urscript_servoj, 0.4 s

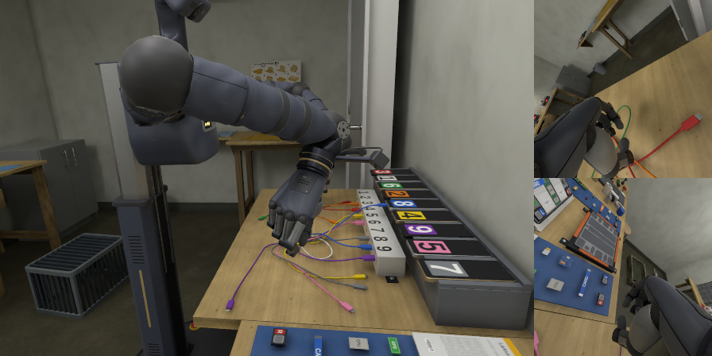R joints 107 64 -124 112 -96 108 -27, 385 -413 148, -18 6 -98, -36 -93 0, 6, tips 17 32 106, 18 62 108, 6 44 74, -10 40 66, -21 39 59. L joints 85 27 -114 91 -85 101 -4, 438 200 46, -17 -8 -98, 43 -90 0, 7, tips 17 -31 107, 18 -63 108, 6 -44 74, -10 -40 66, -21 -39 60. Torso joints 709. Base. Camera 412 -941 432, -13 95 -28, 99 12 -5
servoj([1.8700, 1.1257, -2.1605, 1.9519, -1.6802, 1.8935, -0.4799]) # right
rq_move(238) # right
set_thumb([0.017, 0.032, 0.106]) # right
set_index([0.018, 0.062, 0.108]) # right
set_middle([0.006, 0.044, 0.074]) # right
set_ring([-0.010, 0.040, 0.066]) # right
set_little([-0.021, 0.039, 0.059]) # right
servoj([1.4909, 0.4755, -1.9898, 1.5891, -1.4920, 1.7682, -0.0664]) # left
rq_move(236) # left
set_thumb([0.017, -0.031, 0.107]) # left
set_index([0.018, -0.063, 0.108]) # left
set_middle([0.006, -0.044, 0.074]) # left
set_ring([-0.010, -0.040, 0.066]) # left
set_little([-0.021, -0.039, 0.060]) # left
set_torso([0.709])
set_base([0.000, 0.000, 0.0000])

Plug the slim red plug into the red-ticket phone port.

servoj([1.8694, 1.1251, -2.1607, 1.9506, -1.6804, 1.8928, -0.4806]) # right
rq_move(237) # right
set_thumb([0.017, 0.031, 0.106]) # right
set_middle([0.006, 0.043, 0.074]) # right
set_ring([-0.010, 0.040, 0.065]) # right
set_little([-0.021, 0.040, 0.059]) # right
servoj([1.4850, 0.4581, -1.9913, 1.5325, -1.5029, 1.7687, -0.1145]) # left
set_index([0.018, -0.062, 0.108]) # left
set_base([0.000, 0.000, -0.0002])
